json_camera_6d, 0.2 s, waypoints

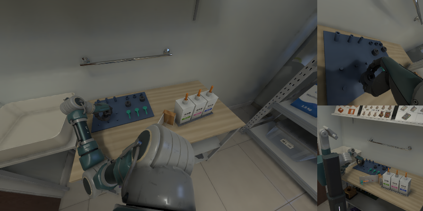R -340 69 677, 1 71 70, 47 -63 63, 37, tips 15 20 124, 24 72 126, 6 72 125, -10 42 56, -22 42 51. Base. Head -84 45. Camera 603, 0 -71 -71
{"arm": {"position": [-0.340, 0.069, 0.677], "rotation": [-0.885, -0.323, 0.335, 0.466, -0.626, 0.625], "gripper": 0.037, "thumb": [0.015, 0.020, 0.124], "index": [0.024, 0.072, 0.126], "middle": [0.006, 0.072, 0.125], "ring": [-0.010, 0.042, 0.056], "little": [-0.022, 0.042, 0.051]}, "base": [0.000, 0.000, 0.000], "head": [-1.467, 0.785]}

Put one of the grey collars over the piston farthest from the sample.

{"arm": {"position": [-0.340, 0.053, 0.661], "rotation": [-0.885, -0.323, 0.335, 0.466, -0.627, 0.625], "gripper": 0.023, "thumb": [0.016, 0.038, 0.121], "index": [0.023, 0.062, 0.124], "middle": [0.006, 0.063, 0.123], "ring": [-0.010, 0.042, 0.056], "little": [-0.021, 0.041, 0.052]}, "base": [0.000, 0.000, 0.000], "head": [-1.467, 0.785]}
